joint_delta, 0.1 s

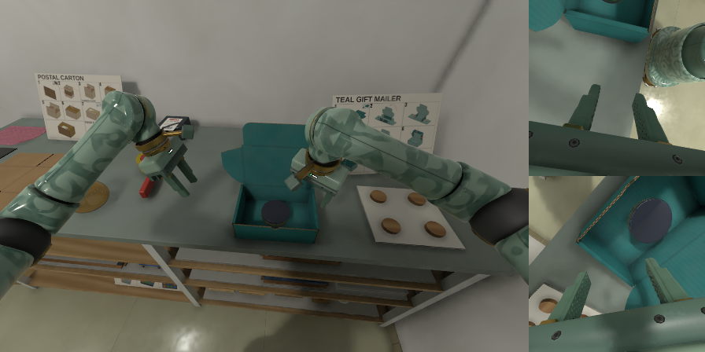R joints 78 24 -70 102 111 -126 -35, 490 -78 1007, 17 2 -99, 49 86 10, 72. L joints 56 41 -33 97 130 -137 0, 491 241 1010, -3 -33 -94, -100 3 2, 43. Torso joints 349. Base. Head 5 43. Camera 145 8 1390, 72 6 -69, 9 -100 0

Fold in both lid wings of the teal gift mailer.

R524583507497572522582487 L509443543394474514414500
